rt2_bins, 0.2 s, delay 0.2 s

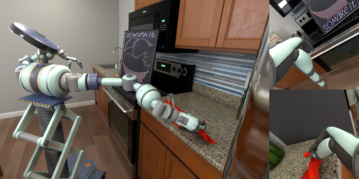R 3 -991 1015, 64 -64 -42, -71 -71 -1, 0, tips 15 38 125, 23 48 125, 7 52 126, -10 43 55. L 457 108 1116, 13 -11 -99, -76 63 -17, 96, tips 15 12 123, 21 -106 124, 4 -106 125, -13 -107 122. Camera -691 -866 1388, 90 29 -32, 32 -95 3

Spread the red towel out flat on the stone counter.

0 127 128 127 128 128 128 255 128 128 128 128 128 128 128 128 128 128 128 128 128 128 128 128 128 128 0 128 128 128 128 128 128 128 128 128 128 128 128
